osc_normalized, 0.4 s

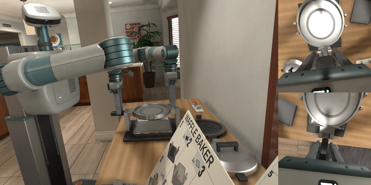R 362 97 892, 0 0 -100, 15 -99 0, 46. L 647 139 922, 0 0 -100, -15 99 0, 80. Base. Camera 703 -760 1217, -24 94 -25, 97 23 -9

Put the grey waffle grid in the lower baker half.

[-0.001, 0.003, 0.166, 0.000, 0.000, 0.000, 0.28, 0.001, 0.002, 0.171, 0.000, 0.000, 0.000, -0.25, 0.000, 0.000, 0.000]
